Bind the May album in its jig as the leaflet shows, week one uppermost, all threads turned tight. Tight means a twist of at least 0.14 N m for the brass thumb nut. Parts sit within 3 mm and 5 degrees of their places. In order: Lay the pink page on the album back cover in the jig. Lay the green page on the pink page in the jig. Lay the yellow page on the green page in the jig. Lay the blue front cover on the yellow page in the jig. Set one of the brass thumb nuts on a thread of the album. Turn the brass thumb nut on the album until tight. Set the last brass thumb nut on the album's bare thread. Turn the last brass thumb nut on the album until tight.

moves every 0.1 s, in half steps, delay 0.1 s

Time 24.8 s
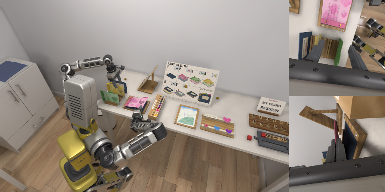C545 R488759479516511598518597486001e514705384 L445721500522597491465500406061e362679493

R500502500498500499522 L487504500498500493466
R498502499 L470506501493500484500
R497500492 L446506504488500468500
R497498482 L432508505482500456500
R495492466 L428512504481500452500
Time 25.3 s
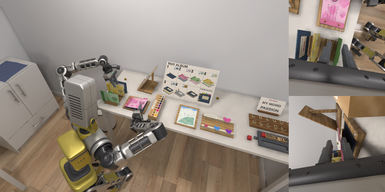C545 R487760478516512598518597485023e514705384 L439722500534593487465500406027e351688495

R491486455 L431512504482500453500
R495466456503496503500 L435514505482500456500
R499436467505490507500 L440520509482500456500e470686480
R503412479507486511500 L441530510483500459500e480666459
R508398488508482515500 L439552516486500467500e487642444
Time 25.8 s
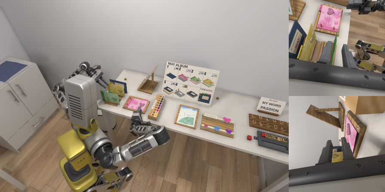C545 R486752468513510599517598487023e516700373 L421726501571566474465500406027e330734494

R515392492511478518500 L446568520490500478500
R520388496511476518500 L464570514495500490500
R520396496510478516500 L481562507
R515424497507484511500 L492544503
R510454498505492507500 L496528502
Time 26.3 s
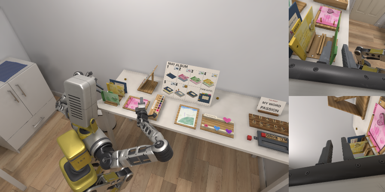C545 R490723466493502600503600498023e517695348 L409742505581550470465500406027e328762481

R504480501
R500494500
hold
hold
L500500500500500500474
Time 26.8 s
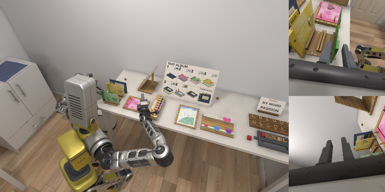C545 R491717466489500599500600500023e517696345 L409745505581550470465500406027e328764480

hold
hold
hold
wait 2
R500500500500498500507 L500488500
L502470501
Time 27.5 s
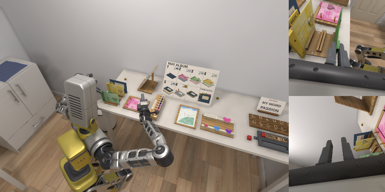C545 R491717466489500599500600500024e517697345 L409745505581550470465500406007e328764480

R503500500500500500500 L507442498497500500500
R500500500 L516424493490498502500
L532422488471496507500
L546430484448494511500
L558446484439492513500
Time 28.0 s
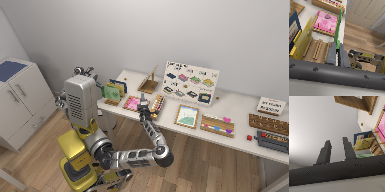C545 R491717466489500599500600500030e517697345 L414728503580548464467484407006e329752488

L567464486437490515500
L572476490436490513500
L575482493436490513500
L578488495436490513500
L576490497437490515500
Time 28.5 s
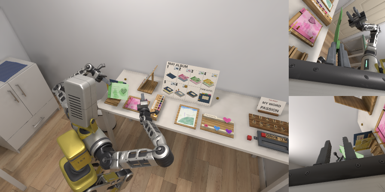C545 R491717466489500599500600500030e517697345 L433720500578531446480430431006e330730495

L577494500436490516500e546418521
L578494501434490515500e554438523
L579494500436490513500
R500500503 L577492500441492513500
R499500510 L560494501455494509500
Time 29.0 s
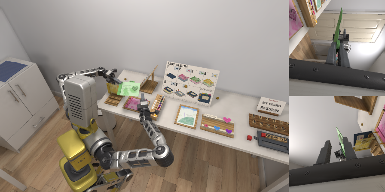C545 R491717466489500599500600500030e517697345 L454718500580507441496402482006e343709501

R497500521 L538496501472496505500
R495500533 L517498502487498502500
R495500540 L506500500
R496500539
R495500530
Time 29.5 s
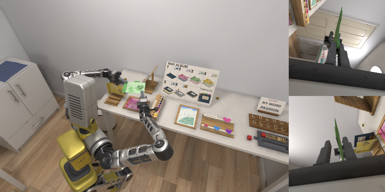C545 R490717473489500599500600500030e517696352 L461717500581500442500400500006e351705504

R497500516
hold
hold
R501500498500500500470
hold
R500500500
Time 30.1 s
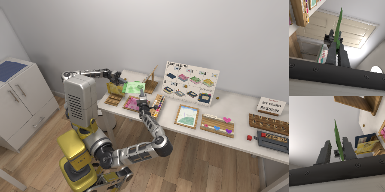C545 R490717476489500599500600500030e517695356 L461717500581500442500400500006e351705504

hold
hold
hold
L500500500500500500516
hold
hold
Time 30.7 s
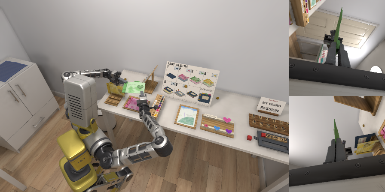C545 R490717476489500599500600500001e517695356 L461717500581500442500400500021e351705504

hold
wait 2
L482500511504502501538
R501500498 L465502523511506502500
R501500490 L458506525537518506500
R503504481500502500500 L459510520565532511500
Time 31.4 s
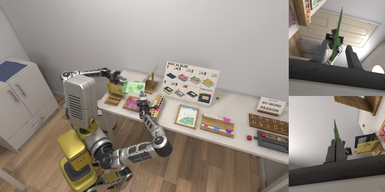C545 R490717476489500599500600500001e517695356 L457717503580503440500400496060e349706503

R502528483498506499500 L461508514578540514500
R499554492500510497500 L462504510580542514500
R495582506498516496500 L472496499580542514500
R494596516497522495500 L484490489580542514500
R493604520497524495500 L490492481580542514500
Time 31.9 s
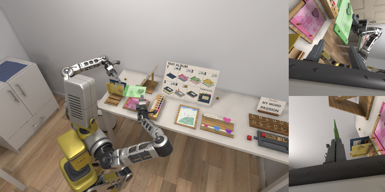C545 R490728474496501600502600499001e518697359 L447718506555554436499424434060e358692500

R496602520497524495500 L493498478579540515500
R497590516497518497500e494546574 L494512479578540514500
R498574509498512499500 L495522485575540511500e505462470
R499552504 L496520489557530510500e499484486
R499532502 L499512492534518506500
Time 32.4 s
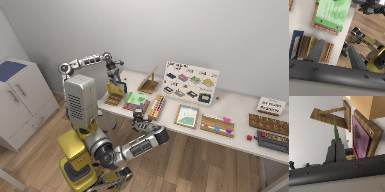C545 R489753478514503599505600496001e517707379 L445720501527594478473485405060e362676490

R500514500 L501506496516508503500
hold
hold
hold
R500502500
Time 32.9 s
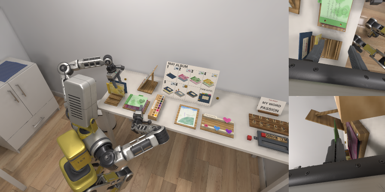C545 R488758478515504599505600496001e517710381 L445721500522597492465500406060e363675489

R499504502500498500500
R499504502498498499500
R500502500497500497500
R500500500497500497500
R500500500497500495500
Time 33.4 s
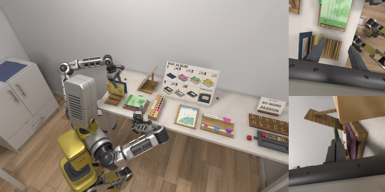C545 R488758478514505599507600494001e517710381 L445721500523597491465500406060e363675489

R500502500497500495500
R499504502495500496500
R499504502494500495500
R499502502495500493500
R499502502495500493500
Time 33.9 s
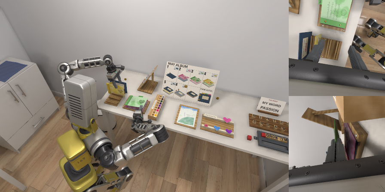C545 R488759479515508599511599490001e516708382 L445721500523597491465500406060e363675489

R499504502495500493500
R500502500495500493500
hold
R500500500498500499500
hold
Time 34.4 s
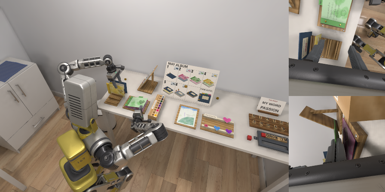C545 R488759479515511598516598487001e515706383 L445721500523597491465500406060e363675489

hold
R500500500500500500522 L492502512498500493466
R498500499 L482506527493500484500
R497500492 L468508549488500468500
R497498479 L458510567482500453500
R494490461 L452512575480500446500
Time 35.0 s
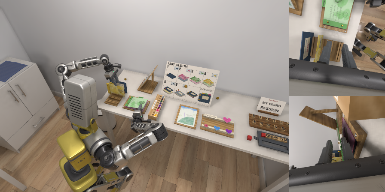C545 R488759478515511598516598487023e515706383 L441722505535593487465500406026e354682493

R492476448500498500500 L449512572479500445500
R495444454503492505500 L447518568479500445500
R500410469507486511500 L444530560480500449500
R507392482510482513500 L443550546486500461500
R513388490511478515500 L444566531490500475500
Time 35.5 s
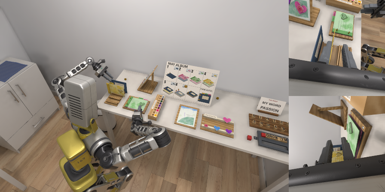C545 R487748467509509599513599490023e517698368 L427727524575560472465500406026e333718497

R517390496511478515500 L462572517495500488500
R517394496510480513500 L478566507e489552482
R514420496507484511500 L490548502e494520492
R510450498503490505500 L496530502e495512493
R506478500
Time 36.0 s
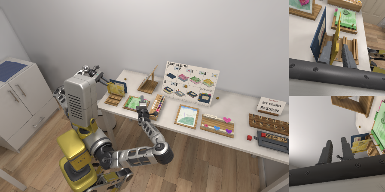C545 R491720466491501600501600499023e517696346 L418744528581550470465500406026e329739493

R500492500502498501500 L500502500
R500500500502500501500
hold
hold
R500502500 L500500500500500500474
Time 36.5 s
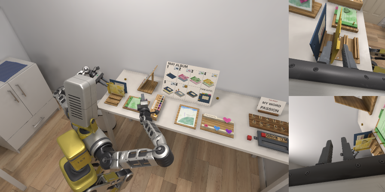C545 R491717466489500599500600500023e517696345 L418745528581550470465500406026e329740493

hold
hold
hold
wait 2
R500500500500500500507 L500486500
L504468498499500502500
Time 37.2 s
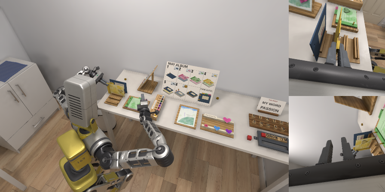C545 R491718466489500599500600500023e517697345 L418745528581550470465500406007e329740493

L522446490492498503500
L543432481480496504500
L557436473458494509500
L563448470437492515500
L566458469428490517500
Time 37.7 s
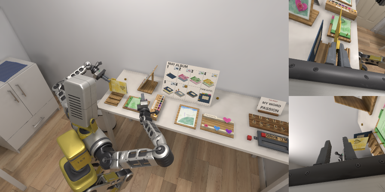C545 R491717466489500599500600500030e517697345 L426732525580548463467483407007e332724496

L570460468426488516500e553434519
L570462465426490516500
L568466461428490517500
L565468455428490517500
L561474450428490517500
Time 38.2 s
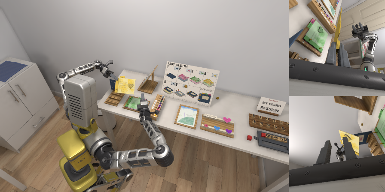C545 R491718466489500599500600500030e517697345 L444721516578528444483424438007e345705501

L560482446428490517500
L554490443430490517500
R499500510 L539494454448492511500
R497500521 L523496470469494505500
R496500536 L510498485487498502500
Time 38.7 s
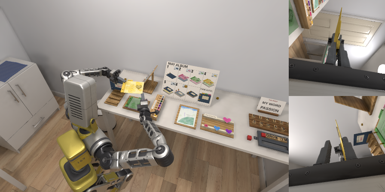C545 R491717466489500599500600500030e517696346 L459717502581503441499400494007e351703503

R495500540 L504500495496500502500
R496500539
R497500529
R497500516
hold
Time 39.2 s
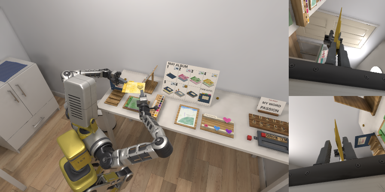C545 R490718476489500599500600500030e517695356 L461717500581500442500400500007e352703503

hold
hold
R500500500500500500470
hold
hold
hold
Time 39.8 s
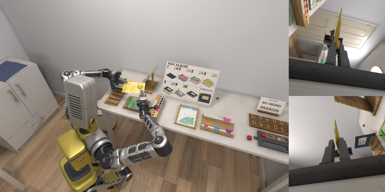C545 R490718476489500599500600500001e517695356 L461717500581500442500400500007e351703503

hold
hold
L500500500500500500516
hold
hold
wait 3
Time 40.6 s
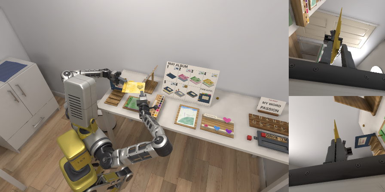C545 R490718476489500599500600500001e517695356 L461717500581500442500400500023e351703503

L482502511503502500538
R501500498 L465502523511506502500
R501500490 L458506525537520506500
R503504481 L459510520565532511500
R503526481498506499500 L461508514578540514500
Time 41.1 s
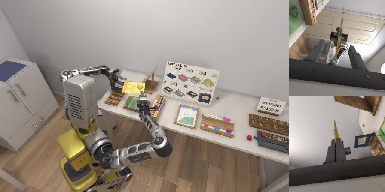C545 R490718475489500599500600500001e517695356 L454718504575514436502402481061e351702502

R499554492498512499500 L462502510580542514500
R495580506498516496500 L472496499580542514500
R494598516497522495500 L482490487580542514500
R493604520497524495500e493526597 L490492481580542514500
R495602522497524495500 L493500481580542514500
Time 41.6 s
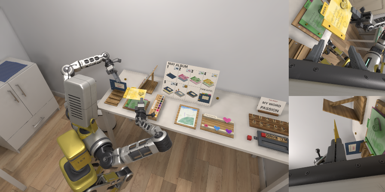C545 R489736475503502600503600498001e517697364 L446717504545570445493441420061e360686497

R497590516498518496500 L494512479578540514500e510454464
R498574509498512499500 L494520482573538513500e502474476
R499552504 L496520489557530510500e499488489
R499532502 L498514493537518506500e498492493
R500514500 L500506497516508503500
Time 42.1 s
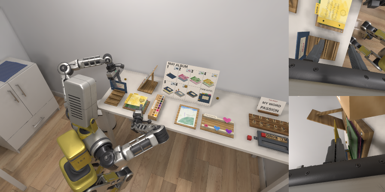C545 R488757478515503599505600496001e516708381 L445721500523596488467496406061e362675489

hold
L500500500500500500500
hold
hold
R500502500
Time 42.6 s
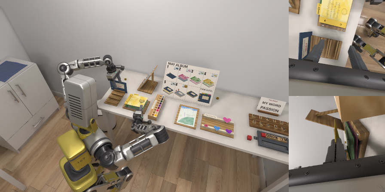C545 R488758478515503599505600496001e516710382 L445721500522597492465500406061e362674489

R501504498500500497500e507514492
R501504498e508518491
R502502501497500497500e506512490
R499502502497498497500e502504494
R500502500497500495500
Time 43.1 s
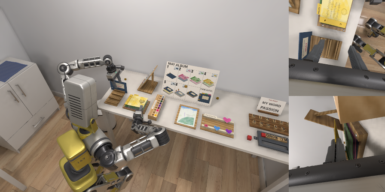C545 R489758478515505599507600494001e517712380 L445721500522597492465500406061e362675489

R500502500497500495500
R499502502495500496500
R499502502495500493500
R497502500494500492500
hold
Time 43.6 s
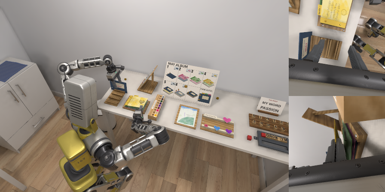C545 R488759479515508599513599490001e517710381 L445721500522597492465500406061e362675489

R500502500498500499500
hold
hold
R500500500498500499522 L495502515497500495466
R501500498 L491504532493500486500
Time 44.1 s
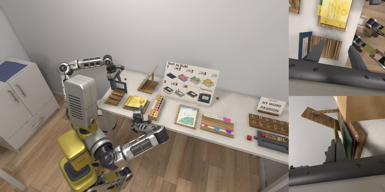C545 R488759479515509598514598489001e516710381 L445721500523597492465500406061e362675489

R498500490 L485506558489500472500
R497498479 L480506575484500460500
R493490462 L477506585481498455500
R490476450502498501500 L476508587481498455500
R495442454503492505500 L472508584481500455500
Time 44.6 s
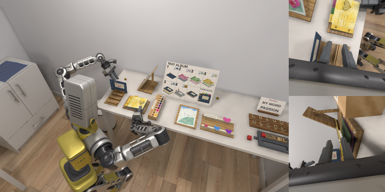C545 R487758472515509598514598489023e517708378 L440723518552583480465499406027e350690496

R500410469505486510500 L468512583481500455500
R506392484507482511500 L462520578482498456500
R512390492508478512500 L456530570484498460500
R515390495510476513500 L451550551491500474500
R518394497510478513500 L451570529496500489500
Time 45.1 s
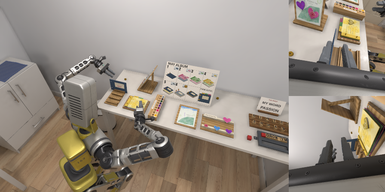C545 R489733466499504600506600496023e518698356 L429729539579552469465498406027e341710500

R514420496505484510500 L464572514
R510452498503492505500 L481562507500500500500
R503478500 L492544503
R500494500 L496528502
L500512500
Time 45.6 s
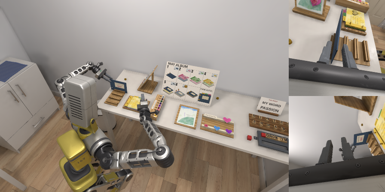C545 R491717465489500599500600500023e518698344 L422744542581550469465498406027e337718499

hold
hold
hold
L500498500500500500474
hold
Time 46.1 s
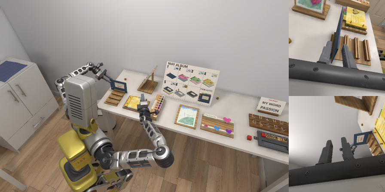C545 R491717465489500599500600500023e518698344 L422745541581550469465498406026e337718499

hold
hold
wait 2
R500500500500498500507 L499488502
L502470501
L510442498498500499500
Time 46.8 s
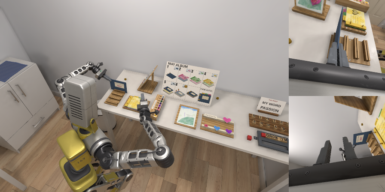C545 R491717465489500599500600500030e518698344 L422744542581550468465497406003e337718499

L518420492492498501500
L531418479472496508500
L543430468451494511500
R502500501 L552450455440492515500
L552466445437490515500e525484508
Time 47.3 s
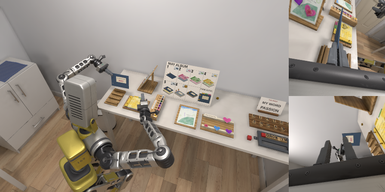C545 R491717465489500599500600500030e518699344 L430725536579545459469472409003e343709501

L552478436436492513500
L552484436436492513500
L550488435436490516500
L550490435436490516500
L550492435437492515500
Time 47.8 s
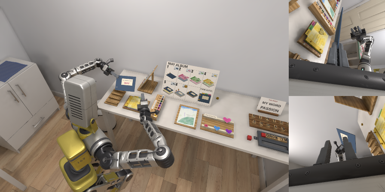C545 R491717466489500599500600500030e518699344 L445719519578527444483422440003e348706502

L552494436437492515500
L552492436437490515500
R499500502 L549494439440490515500
R499500510 L539496454454494511500
R497500521 L525496471474496506500
